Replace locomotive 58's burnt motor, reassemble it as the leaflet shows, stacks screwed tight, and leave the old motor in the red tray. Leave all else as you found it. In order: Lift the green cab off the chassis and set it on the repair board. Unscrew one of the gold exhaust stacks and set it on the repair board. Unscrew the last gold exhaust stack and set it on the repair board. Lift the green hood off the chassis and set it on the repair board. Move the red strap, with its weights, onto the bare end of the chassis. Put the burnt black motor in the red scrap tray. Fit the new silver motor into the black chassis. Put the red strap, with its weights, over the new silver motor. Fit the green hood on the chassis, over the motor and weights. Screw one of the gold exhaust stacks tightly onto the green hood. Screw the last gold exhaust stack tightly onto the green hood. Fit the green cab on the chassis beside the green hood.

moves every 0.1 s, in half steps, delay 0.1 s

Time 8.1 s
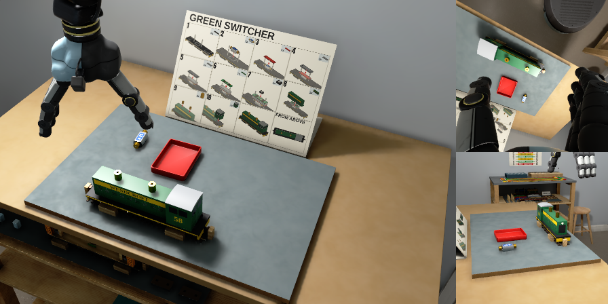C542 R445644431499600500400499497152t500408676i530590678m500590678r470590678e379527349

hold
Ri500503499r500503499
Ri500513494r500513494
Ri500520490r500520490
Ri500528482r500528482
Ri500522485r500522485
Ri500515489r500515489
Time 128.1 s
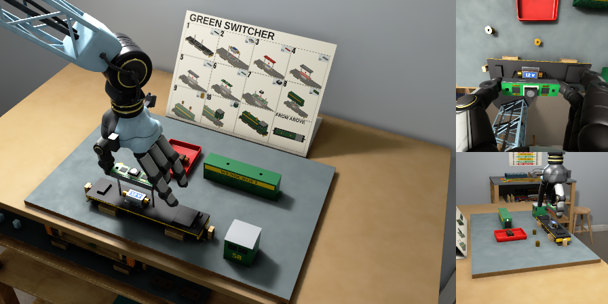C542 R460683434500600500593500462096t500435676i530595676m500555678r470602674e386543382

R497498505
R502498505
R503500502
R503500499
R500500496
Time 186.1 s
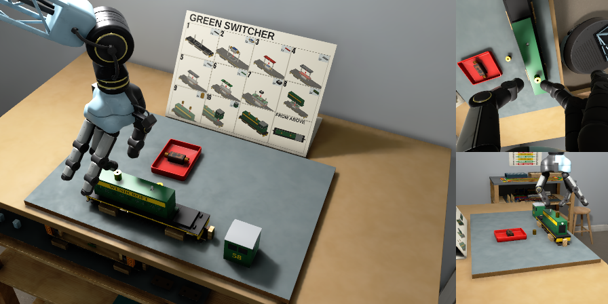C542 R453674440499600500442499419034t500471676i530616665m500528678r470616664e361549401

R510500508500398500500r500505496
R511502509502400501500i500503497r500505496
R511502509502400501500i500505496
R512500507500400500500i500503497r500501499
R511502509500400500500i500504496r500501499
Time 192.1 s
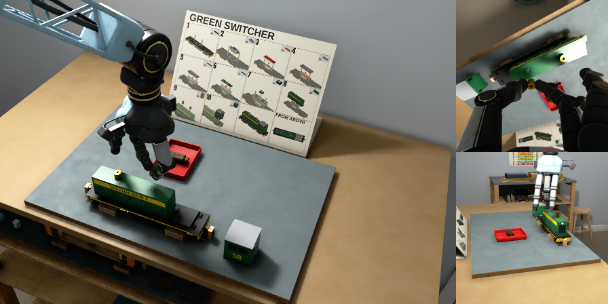C542 R469675432501600501437500578010t500481675i530597675m500514678r470604672e403542364

R499526486499502502500r500494503
R500524496
R498514499
Rr500497501
hold
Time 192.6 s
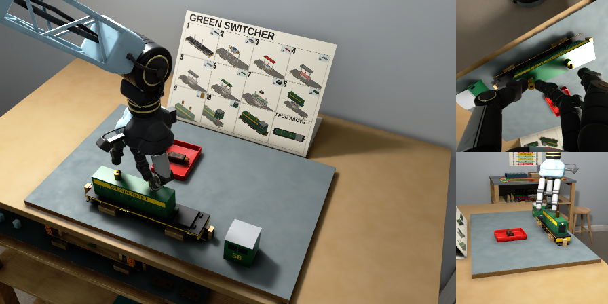C542 R469680430500600500438500579010t500481675i530594677m500514678r470597676e404542363

R500500500
hold
hold
hold
R499498502
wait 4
R497500501
hold
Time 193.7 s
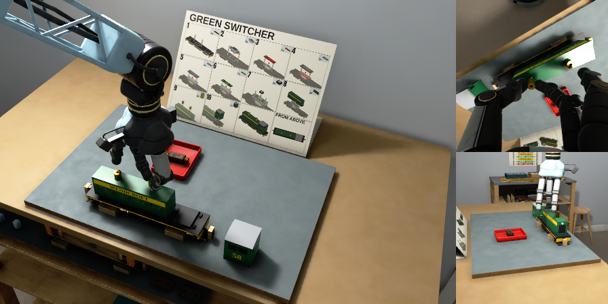C542 R469680430500600500438500579010t500481675i530594677m500514678r470595676e404542364

R497500501
R499502502
R500504500
R500506500
hold
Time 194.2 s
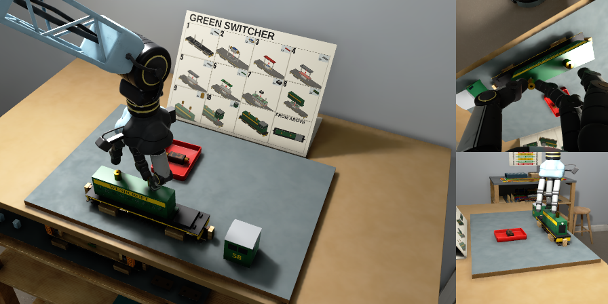C542 R468680430500600500438500579010t500481675i530594677m500514678r470595676e404542364

R498504499
R500504500
R500506500
R500506500
R498506499
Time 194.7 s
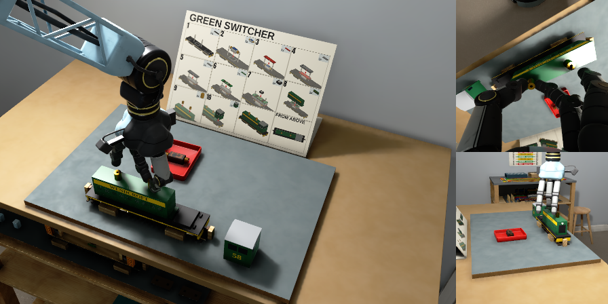C542 R468682430500600500438500579010t500481675i530594677m500514678r470595676e404543364

R498506499
R500508500
hold
hold
hold
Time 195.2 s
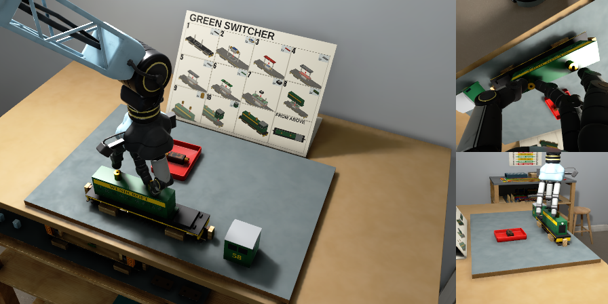C542 R469684430500600500438500579010t500481675i530594677m500514678r470595676e405543365

hold
R499500502500540500500
R499500502500580500500
R499500502500600500500
R499498502500600500500
